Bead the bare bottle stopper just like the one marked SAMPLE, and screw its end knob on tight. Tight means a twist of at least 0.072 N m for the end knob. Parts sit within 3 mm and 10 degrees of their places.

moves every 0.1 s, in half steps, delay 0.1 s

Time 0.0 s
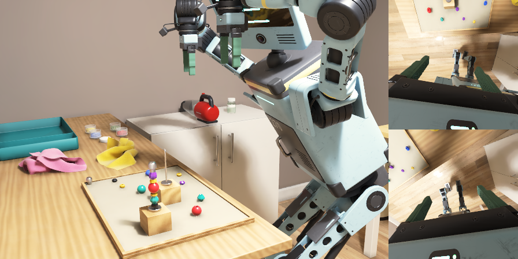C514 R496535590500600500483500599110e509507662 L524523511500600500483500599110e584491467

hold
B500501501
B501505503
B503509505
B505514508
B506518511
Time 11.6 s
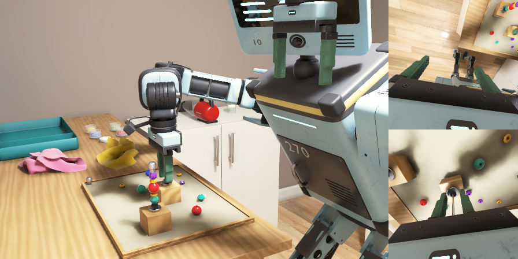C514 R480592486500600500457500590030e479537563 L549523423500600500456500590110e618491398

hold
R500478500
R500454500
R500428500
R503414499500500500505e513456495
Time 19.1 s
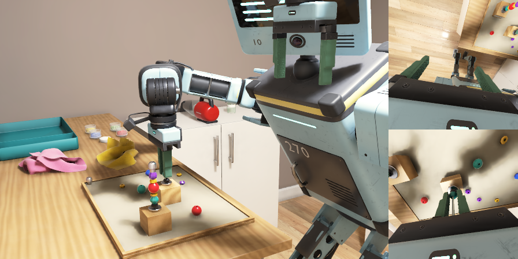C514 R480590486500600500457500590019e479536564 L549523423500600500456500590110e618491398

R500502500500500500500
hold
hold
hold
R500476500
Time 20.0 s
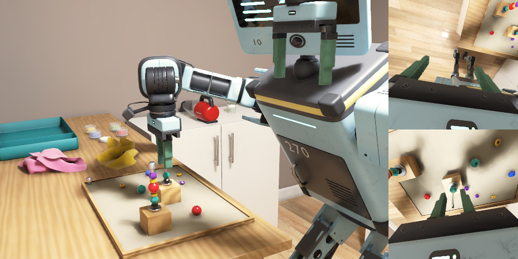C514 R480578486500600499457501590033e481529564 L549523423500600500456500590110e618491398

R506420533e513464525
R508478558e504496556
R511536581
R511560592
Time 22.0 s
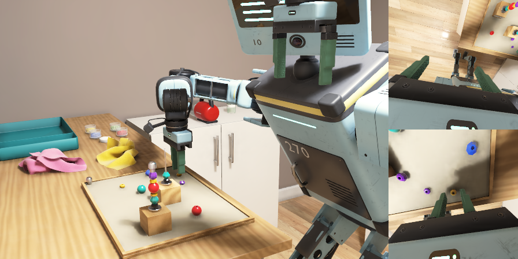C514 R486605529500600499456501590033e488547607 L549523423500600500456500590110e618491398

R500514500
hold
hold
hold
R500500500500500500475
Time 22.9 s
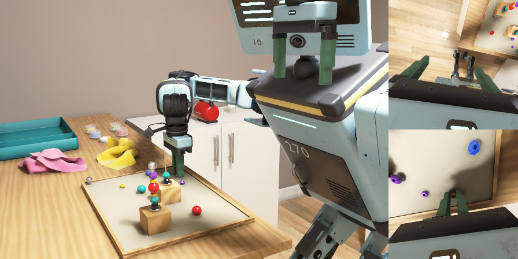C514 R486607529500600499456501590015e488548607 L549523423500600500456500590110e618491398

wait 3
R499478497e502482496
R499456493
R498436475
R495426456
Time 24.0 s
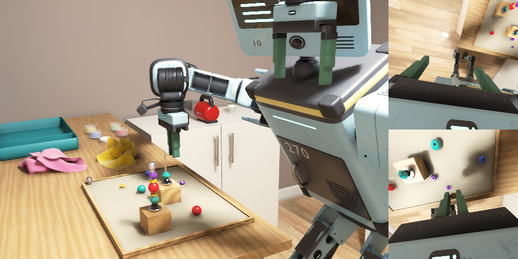C514 R484583511501600500456501590015e483535589 L549523423500600500456500590110e617491398

R488440421e491462418
R490440422e497464416
R488442421e501466420
R489454428
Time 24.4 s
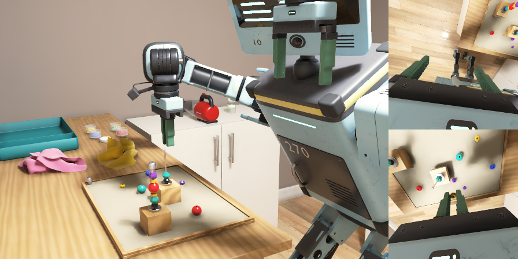C514 R482570494500600500457500590015e482527571 L549523423500600500456500590110e618491398

R491482449
R495508470
R498514488
hold
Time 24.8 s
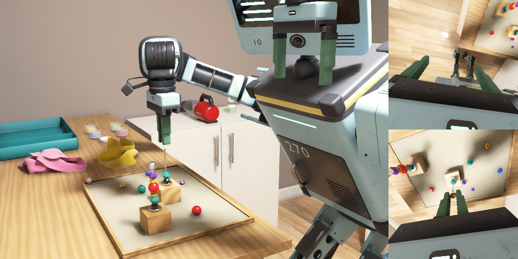C514 R481568486500600500457500590015e482526563 L549523423500600500456500590110e618491398

R500502500
hold
hold
R500504500
R499508502
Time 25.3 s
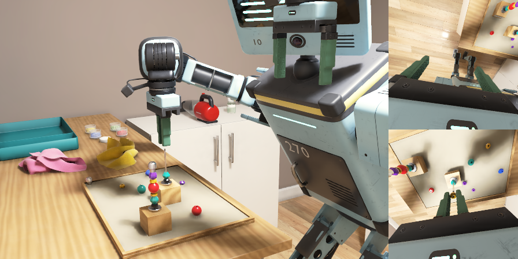C514 R481569486500600499457500590015e482526563 L549523423500600500456500590110e618491398

R497510501
R498510499
R501508498
R502508501
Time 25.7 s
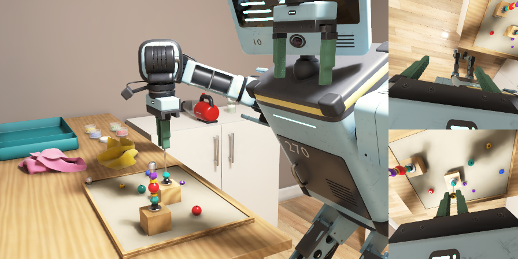C514 R480571486500600499457500590015e482527563 L549523423500600500456500590110e618491398

R500508500
R500508500
R500506500
hold
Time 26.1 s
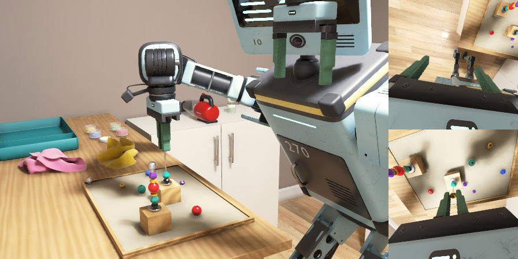C514 R480573486500600499457501590015e481528563 L549523423500600500456500590110e618491398

hold
hold
R500516500
R500532500
R500546500
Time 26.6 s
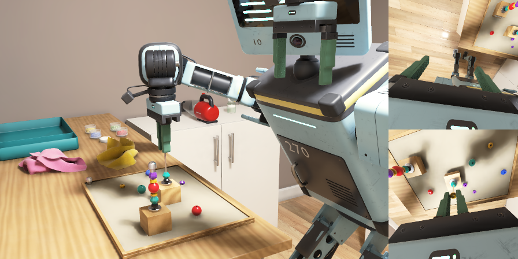C514 R480575486500600499457500590015e481530563 L549523423500600500456500590110e618491398

R500550500e495518502
R500544500
R502532501
R502520501
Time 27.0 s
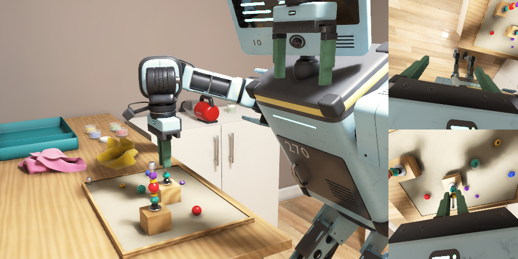C514 R480585486500600499457500590015e480534564 L549523423500600500456500590110e617491398

R500512500500500500515
hold
hold
hold
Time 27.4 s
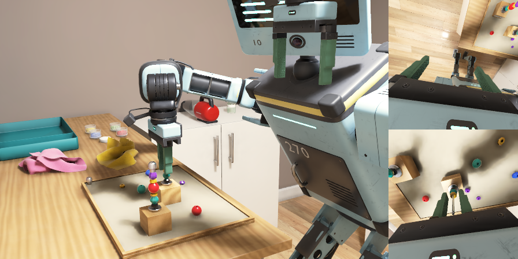C514 R480587486500600499457500590030e480534564 L549523423500600500456500590110e618491398

hold
hold
R500478500
R500454500
R501428498
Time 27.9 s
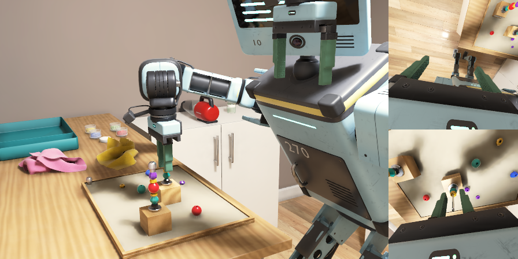C514 R480582486500600499457501590030e480532564 L549523423500600500456500590110e617491398

R505414493500500500511e514458488
R525434472e515460465
R546468448e514472447
R557504433
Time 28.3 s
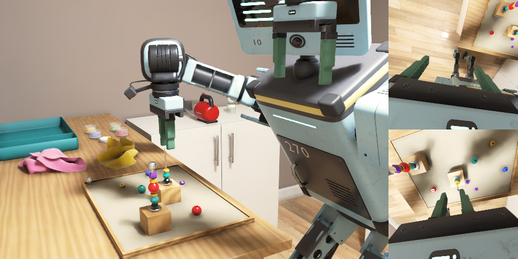C514 R486569480500600499457500590030e483525557 L549523423500600500456500590110e618491398

R561528428501500498500
R558554436
R546570448
R529582467e499530467
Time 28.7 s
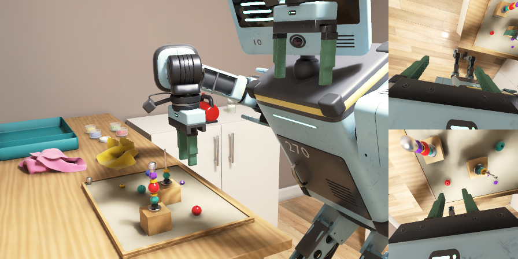C514 R498579467500600500457500590041e485528543 L549523423500600500456500590110e617491398

R516586483
R505568493
R501546498
R500522500
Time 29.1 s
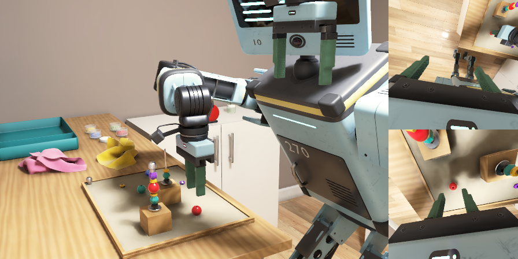C514 R500594464500600500457500590041e484535540 L549523423500600500456500590110e617491398

R500508500
hold
hold
R500520500
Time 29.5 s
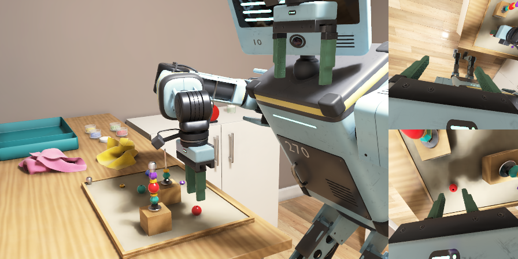C514 R500595464500600500457501590041e483535540 L549523423500600500456500590110e618491398

R502540501
R500546500
R500538500
R500524500
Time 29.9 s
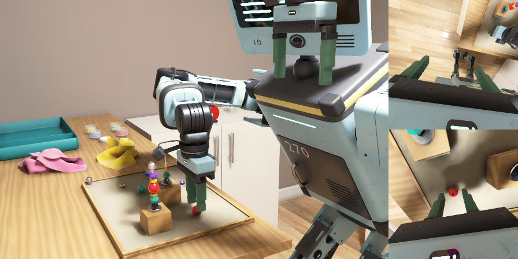C514 R500604464500600500457500590041e482540539 L549523423500600500456500590110e618491398

R500514500
hold
hold
hold
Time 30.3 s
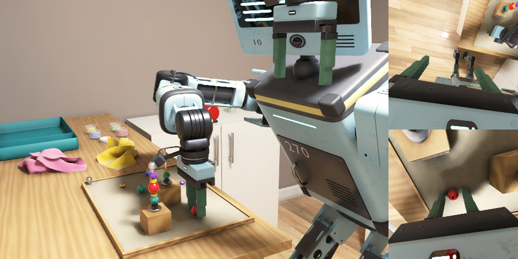C514 R500606464501600500457500590041e482541539 L549523423500600500456500590110e618491398

R500498500499500502475
hold
hold
hold
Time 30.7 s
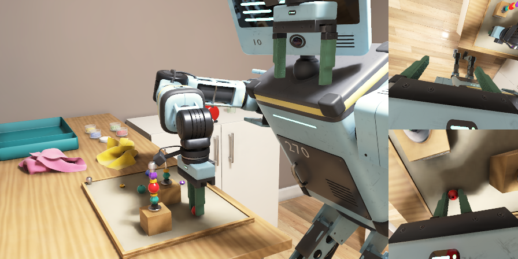C514 R500605464500600499457500590024e482541539 L549523423500600500456500590110e618491398

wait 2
R500478500
R499452502
R495424507e508456508
R490408513e508448517
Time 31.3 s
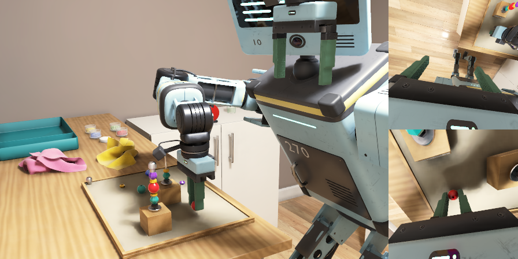C514 R500598465500600499457500590024e483535541 L549523423500600500456500590110e618491398

R477406527
R462414543
R453422554
R448428561
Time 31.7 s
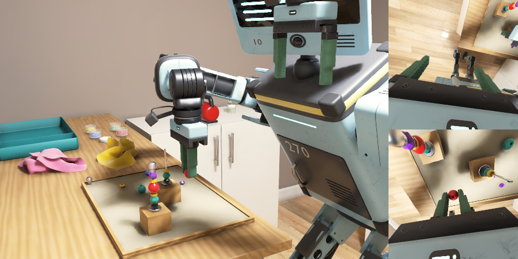C514 R494578472500600499457501590024e483527550 L549523423500600500456500590110e618491398

R448436561
R450446557e502482551
R463476541e502488536
R479506524
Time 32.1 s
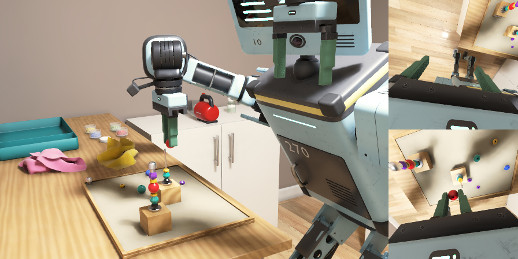C514 R482565484500600499457501590024e483524562 L549523423500600500456500590110e618491398

R491512511
hold
R500500500
hold
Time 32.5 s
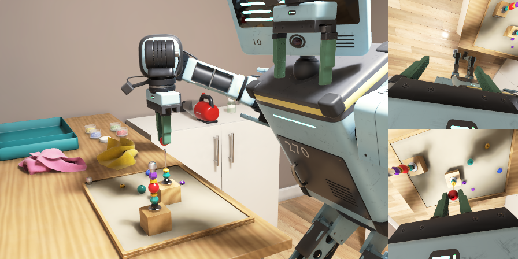C514 R481567486500600499457500590024e483525563 L549523423500600500456500590110e618491398

hold
R500504500
R500510500
R500510500
R500508500
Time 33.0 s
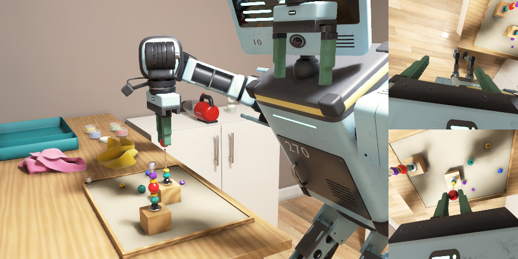C514 R481569486500600499457500590024e482525563 L549523423500600500456500590110e618491398

R500508500
R500510500
R500510500
R500508500
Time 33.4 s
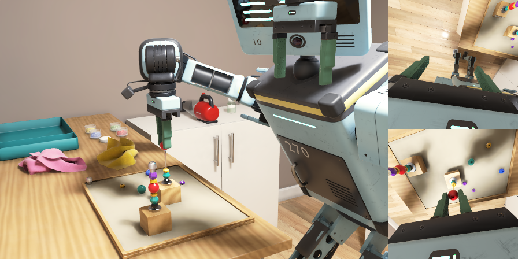C514 R481571486500600499457500590024e482526563 L549523423500600500456500590110e618491398

R500504500
hold
hold
R500524500
R500546500
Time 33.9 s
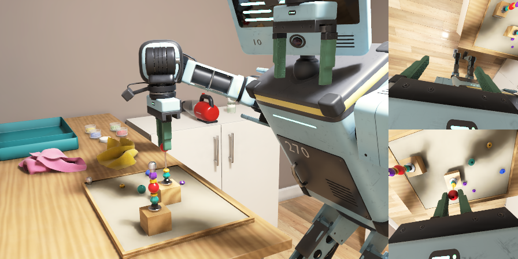C514 R481572486500600499457500590024e482528563 L549523423500600500456500590110e618491398

R500552500
R500546500
R500530500
R500514500500500500514
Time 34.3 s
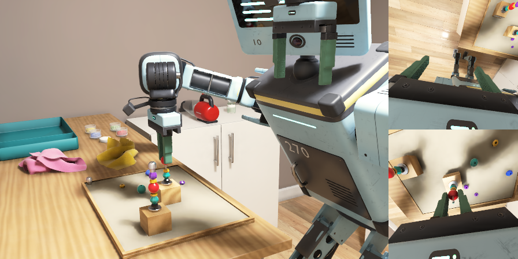C514 R481582486500600499457500590024e480532564 L549523423500600500456500590110e618491398

R500504500
hold
hold
hold
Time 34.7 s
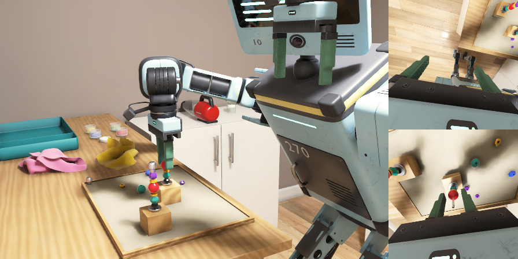C514 R481583486500600499457500590038e480533564 L549523423500600500456500590110e618491398

hold
R500476500
R499450502500500500494
R491428507e511466500
R476428516e512464507
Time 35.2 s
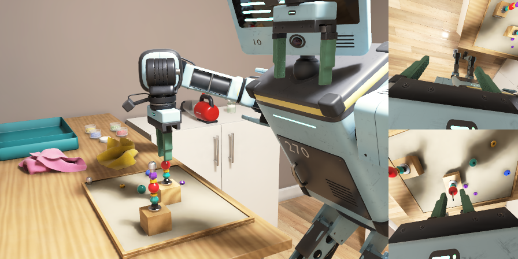C514 R480574487500600499457500590032e481528564 L549523423500600500456500590110e618491398

R451466533
R428514552
R416542560
R417546558
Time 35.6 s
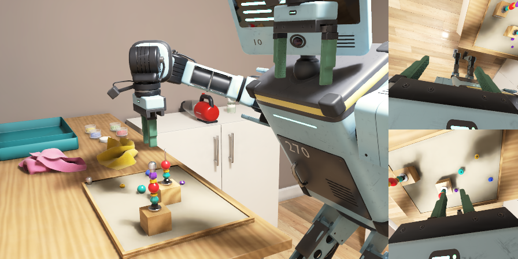C514 R468572495500600499457501590032e481528569 L549523423500600500456500590110e618491398

R422548556
R425552553e497526532
R436568544
R454576532
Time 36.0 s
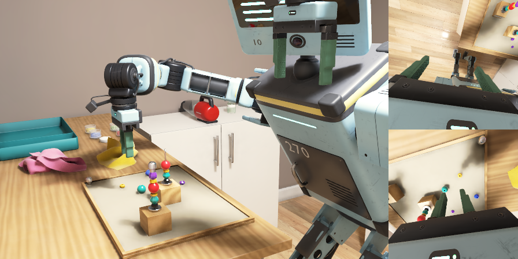C514 R451583507500600499457501590032e480536578 L549523423500600500456500590110e618491398

R475566518
R491548505
R500526500
hold
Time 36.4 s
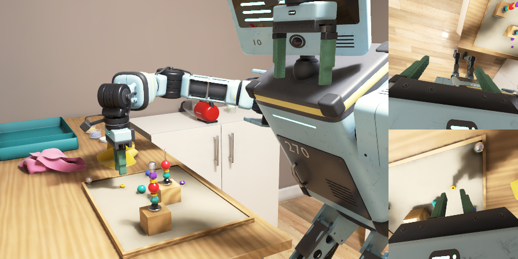C514 R446596510500600499457500590032e479543580 L549523423500600500456500590110e618491398

hold
hold
R500520500
R500540500
R500546500
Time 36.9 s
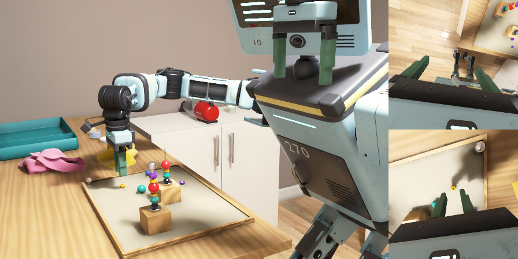C514 R446598510500600499457500590032e479544580 L549523423500600500456500590110e618491398

R501538498
R501526498
R500514500
hold
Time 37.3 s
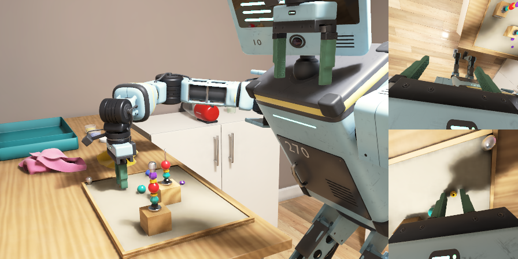C514 R446606510500600499457500590032e478548580 L549523423500600500456500590110e618491398

hold
hold
R500500500500500500477
hold
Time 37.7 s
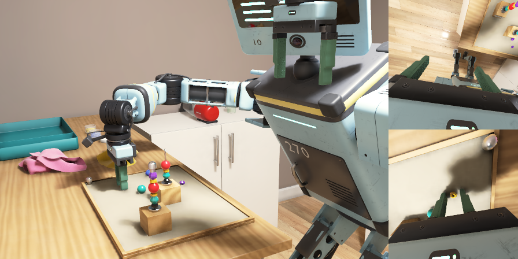C514 R446607510500600499457500590031e479548580 L549523423500600500456500590110e618491398

hold
hold
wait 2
R503478499
R506456496e501474498
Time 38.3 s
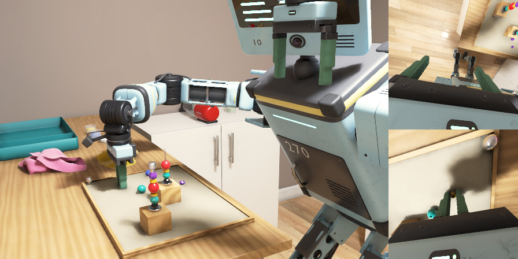C514 R446606510500600499457500590015e479547580 L549523423500600500456500590110e618491398

R519436486e504464495
R534426475e504460486
R547426466
R557432459
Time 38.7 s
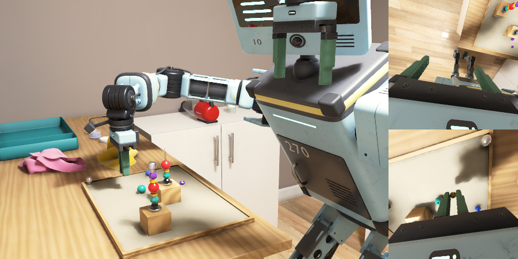C514 R452592506499600499457500590015e479539578 L549523423500600500456500590110e617492398

R563436455
R564438456
R564438456
R563438455501500498500
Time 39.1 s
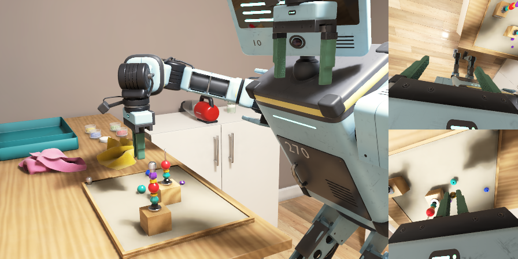C514 R466578497499600499457500590015e481532571 L549523423500600500456500590110e617492398

R563442455
R557452457e512464462
R541482470
R521510485
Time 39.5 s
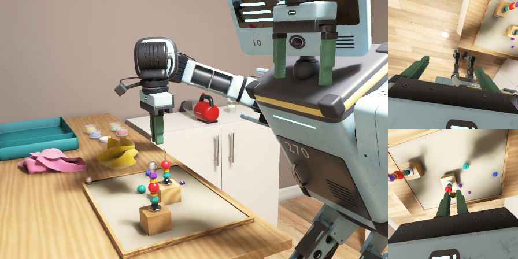C514 R479566487500600500457500590015e483525563 L549523423500600500456500590110e617491398

R509516495
hold
hold
hold
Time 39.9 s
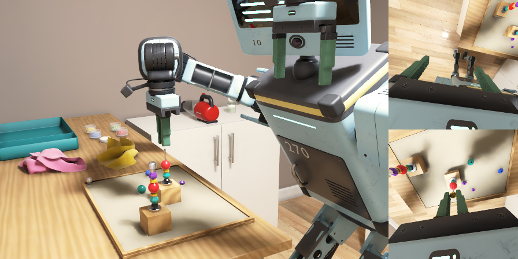C514 R481569486500600500457500590015e482526563 L549523423500600500456500590110e617491398

R500502500
R500506500
R500510500
R499510502
R499510502
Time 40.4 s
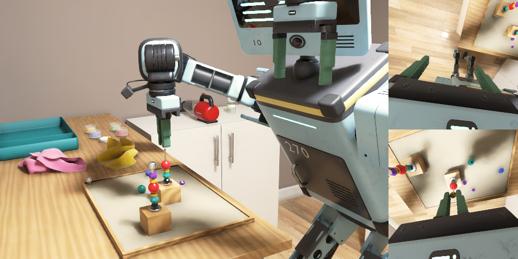C514 R481570486500600500457500590015e482527563 L549523423500600500456500590110e617491398

R500510500
R500508500
R500508500
R500506500
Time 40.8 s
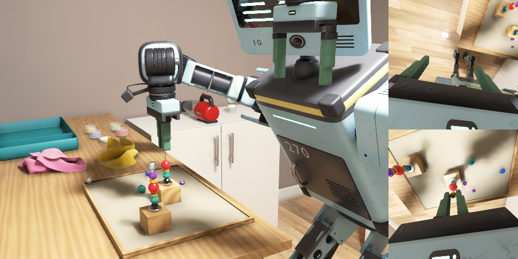C514 R481572486500600500457500590015e482528563 L549523423500600500456500590110e617491398

hold
hold
R500512500
R500524500
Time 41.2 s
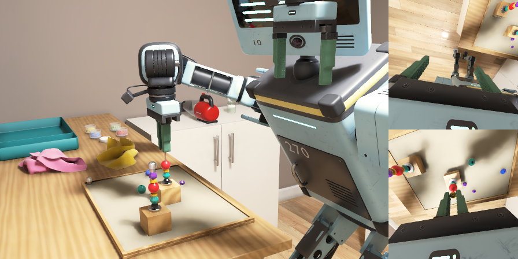C514 R481573486500600500457500590015e481528563 L549523423500600500456500590110e618491398

R500528500
R500524500
R500516500
R500508500500500500515
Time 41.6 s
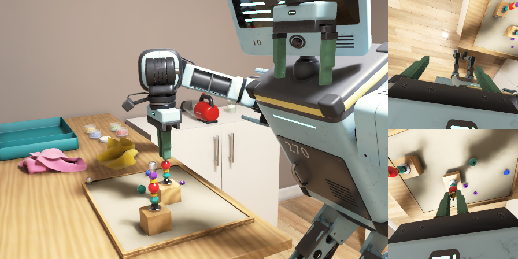C514 R481578486500600500457500590015e481531563 L549523423500600500456500590110e617491398

R500504500
hold
hold
hold
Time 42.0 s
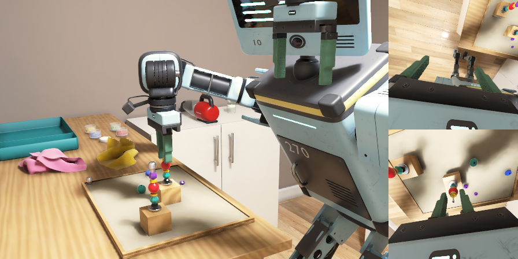C514 R481579486500600500457500590030e480531563 L549523423500600500456500590110e617491398

hold
R500480500
R500458500499498502505
R502452510498486504500e509474510
R502462520498470506500e507480525
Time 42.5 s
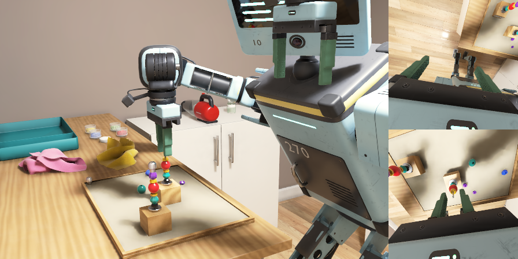C514 R481572487499600499453500588035e482528564 L549523423500600500456500590110e617491398

R503496528494450508500e499506539
R504530532492432509500e493530553
R505548535490424509500e492542564
R507552535488424508500e496546566
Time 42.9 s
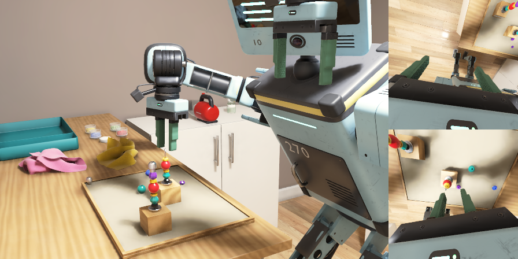C514 R481576494494599491418500557035e481532575 L549523423500600500456500590110e618491398

R509550530486424507500e500548567
R510544524485428505500e503546560
R506532516490452502500e503532538
R502524510496476500500e502520520
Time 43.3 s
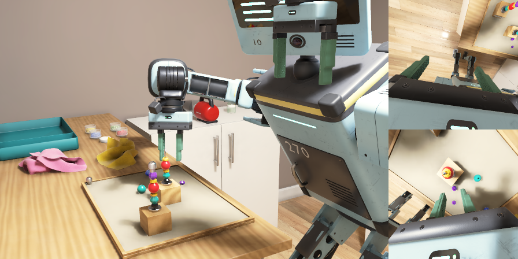C514 R483585499497598480401500515035e481540585 L549523423500600500456500590110e618491398

R501518507498486499500e502512512
R503518508498488499500e502514512
R507518505498488499500e495550502 Le501502498
R504518506498488499500e492596494
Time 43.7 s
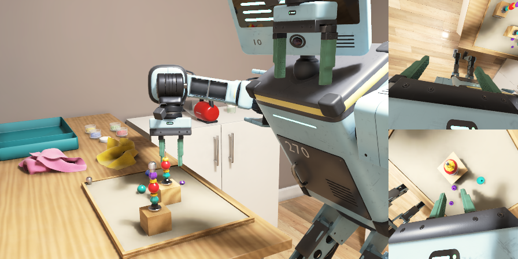C514 R484589501500598478400500502035e481547589 L549523423500600500456500590110e617491398

R498526506e496602494
R498536504e501582492
R502526501e502546494
R500512500e501518498
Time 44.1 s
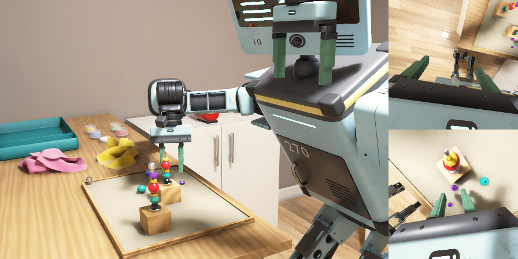C514 R484595502501597477400500499035e480565588 L549523423500600500456500590110e617491398

hold
hold
R500520496499500502500e500462511
R501540492e500442515
